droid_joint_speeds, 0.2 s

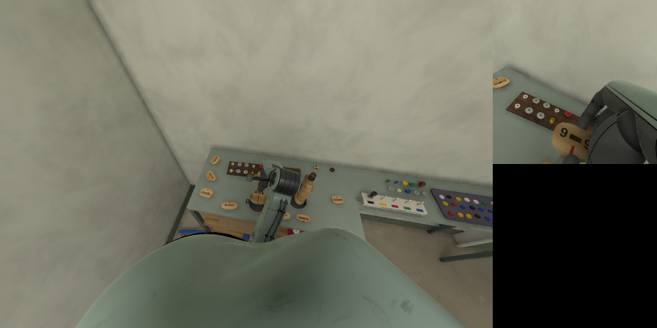R joints 67 5 138 22 -107 1, 334 -336 256, 19 15 -97, 63 -78 0, 22, tips 22 28 128, 22 86 130, 8 53 81, -14 50 71. Torso joints 695. Base. Head -40 54. Camera 87 -47 886, 46 -38 -80, -64 -77 0

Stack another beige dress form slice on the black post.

[0.02, -0.06, 0.00, 0.01, 0.05, -0.04, 0.84, 0.000, 0.000, 0.000, 0.000, 0.000, 0.000, 0.000, 0.000, 0.000, 0.001, -0.003, 0.005, 0.000, 0.000, 0.000, 0.00, 0.00, 0.00]
